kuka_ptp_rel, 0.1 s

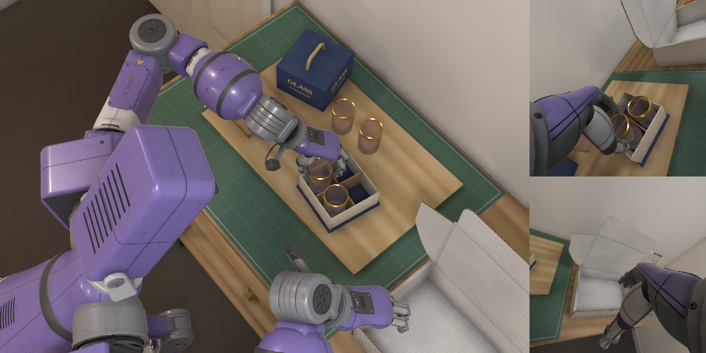R joints 146 47 -77 115 -97 97 -114, 492 -139 300, 0 0 -100, 100 0 0, 96, tips 15 -12 123, 21 106 124, 4 106 125, -13 107 122. L joints 128 72 -93 126 63 -68 55, 503 242 109, 1 1 -100, -100 9 -1, 44, tips 15 -16 124, 24 -75 125, 6 -75 125, -10 -42 56. Torso joints 341. Base. Camera 316 -478 1463, 4 47 -88, 99 -15 -3

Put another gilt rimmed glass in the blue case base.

L: PTP_REL {A1 -0.77, A2 0.01, A3 -0.25, A4 0.02, A5 -0.92, A6 0.56, A7 0.37}
L: GRIP(29.5)
